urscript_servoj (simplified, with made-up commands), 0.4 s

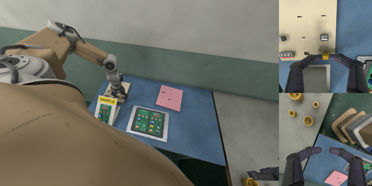R joints 109 45 -117 124 -71 3 29, 318 -292 201, 0 0 -100, -74 67 0, 18, tips 0 -18 130, 0 17 131. L joints 78 62 -121 106 -50 -16 -113, 280 406 29, 0 0 -100, 46 -89 0, 12, tips 0 15 129, 0 -14 130. Torso joints 596. Base. Head 40 55. Camera 72 47 655, 44 37 -82, 64 -77 0
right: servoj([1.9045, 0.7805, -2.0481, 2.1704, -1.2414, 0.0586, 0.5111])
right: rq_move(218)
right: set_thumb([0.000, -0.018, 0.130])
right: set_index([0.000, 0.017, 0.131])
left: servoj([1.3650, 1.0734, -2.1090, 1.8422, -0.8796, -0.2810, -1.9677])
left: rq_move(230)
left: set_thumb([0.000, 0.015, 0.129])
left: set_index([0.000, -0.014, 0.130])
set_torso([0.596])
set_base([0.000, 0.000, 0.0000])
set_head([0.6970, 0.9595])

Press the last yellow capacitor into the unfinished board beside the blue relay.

right: servoj([1.9041, 0.7803, -2.0483, 2.1686, -1.2412, 0.0590, 0.5094])
right: rq_move(219)
right: set_index([0.000, 0.017, 0.130])
left: servoj([1.4194, 0.9915, -2.0575, 1.9327, -1.0050, -0.2922, -1.7951])
left: rq_move(255)
left: set_thumb([0.000, 0.001, 0.120])
left: set_index([0.000, 0.012, 0.113])
set_base([0.000, 0.000, -0.0003])
set_head([0.6949, 0.9594])
